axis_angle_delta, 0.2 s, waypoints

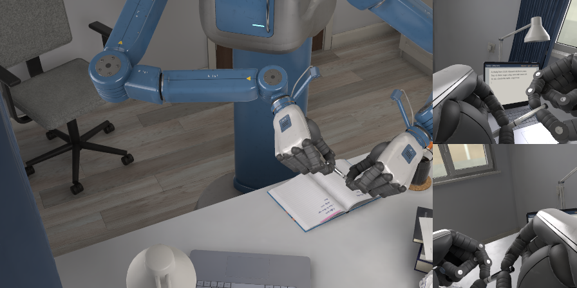R 538 359 275, 7 73 -68, 98 6 17, 0, tips 24 52 154, 26 77 157, 9 64 89, -14 61 80, -31 59 72. L 536 398 241, 20 -73 -66, -98 -11 -17, 0, tips 26 -55 155, 26 -76 156, 9 -64 89, -14 -61 79, -31 -60 72. Camera 1697 523 1247, -73 -30 -61, -36 93 -3

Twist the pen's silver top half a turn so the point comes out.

right position: -0.1 0.0 -0.1; rotation: 0.05 0.71 -0.71 16.3; thumb: 0.2 1.1 -0.5; index: 0.2 -1.0 -0.6; middle: 0.0 0.0 0.0; ring: 0.0 0.0 0.0; little: 0.1 -0.1 0.0
left position: 0.0 0.1 0.1; rotation: -1.00 0.00 0.07 0.4; thumb: 0.5 -2.4 -1.3; index: 0.7 2.7 -2.2; middle: 0.0 0.0 0.0; ring: 0.0 0.0 0.0; little: 0.1 0.0 0.0
